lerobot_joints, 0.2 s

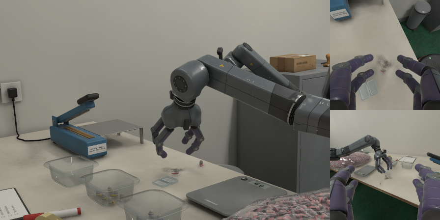R joints 4 12 6 128 86 -80 46, 579 -62 238, 28 95 -12, 96 -29 -2, 151, tips 22 -87 176, 22 87 176, -22 87 176, -22 -87 176. L joints 29 51 -26 108 77 -81 58, 672 237 83, 23 -48 -85, -90 -43 0, 60, tips 22 40 176, 22 -39 176, -22 -39 176, -22 39 176. Torso joints 541. Camera 495 1529 469, 15 -97 -20, -99 -15 -3
{"right_j1.pos": 3.7, "right_j2.pos": 11.8, "right_j3.pos": 5.6, "right_j4.pos": 128.1, "right_j5.pos": 86.1, "right_j6.pos": -79.9, "right_j7.pos": 46.2, "right_grip.pos": 100, "right_thumb_x.pos": 22.1, "right_thumb_y.pos": -87.4, "right_thumb_z.pos": 176.0, "right_index_x.pos": 22.1, "right_index_y.pos": 87.2, "right_index_z.pos": 176.1, "right_middle_x.pos": -22.1, "right_middle_y.pos": 87.2, "right_middle_z.pos": 176.1, "right_ring_x.pos": -22.1, "right_ring_y.pos": -87.2, "right_ring_z.pos": 176.1, "left_j1.pos": 29.3, "left_j2.pos": 51.1, "left_j3.pos": -25.6, "left_j4.pos": 107.6, "left_j5.pos": 77.0, "left_j6.pos": -80.6, "left_j7.pos": 58.1, "left_grip.pos": 40, "left_thumb_x.pos": 22.1, "left_thumb_y.pos": 39.7, "left_thumb_z.pos": 176.1, "left_index_x.pos": 22.1, "left_index_y.pos": -39.5, "left_index_z.pos": 175.8, "left_middle_x.pos": -22.1, "left_middle_y.pos": -39.5, "left_middle_z.pos": 175.8, "left_ring_x.pos": -22.1, "left_ring_y.pos": 39.4, "left_ring_z.pos": 175.8, "t1.pos": 540.7}

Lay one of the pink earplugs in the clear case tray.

{"right_j1.pos": 3.7, "right_j2.pos": 11.8, "right_j3.pos": 5.5, "right_j4.pos": 128.1, "right_j5.pos": 86.1, "right_j6.pos": -79.9, "right_j7.pos": 46.2, "right_grip.pos": 100, "right_thumb_x.pos": 22.1, "right_thumb_y.pos": -87.4, "right_thumb_z.pos": 176.0, "right_index_x.pos": 22.1, "right_index_y.pos": 87.2, "right_index_z.pos": 176.1, "right_middle_x.pos": -22.1, "right_middle_y.pos": 87.2, "right_middle_z.pos": 176.1, "right_ring_x.pos": -22.1, "right_ring_y.pos": -87.2, "right_ring_z.pos": 176.1, "left_j1.pos": 26.8, "left_j2.pos": 51.5, "left_j3.pos": -23.7, "left_j4.pos": 107.7, "left_j5.pos": 78.6, "left_j6.pos": -78.0, "left_j7.pos": 56.2, "left_grip.pos": 27, "left_thumb_x.pos": 22.1, "left_thumb_y.pos": 27.7, "left_thumb_z.pos": 176.1, "left_index_x.pos": 22.1, "left_index_y.pos": -27.5, "left_index_z.pos": 175.8, "left_middle_x.pos": -22.1, "left_middle_y.pos": -27.5, "left_middle_z.pos": 175.8, "left_ring_x.pos": -22.1, "left_ring_y.pos": 27.4, "left_ring_z.pos": 175.8, "t1.pos": 540.7}
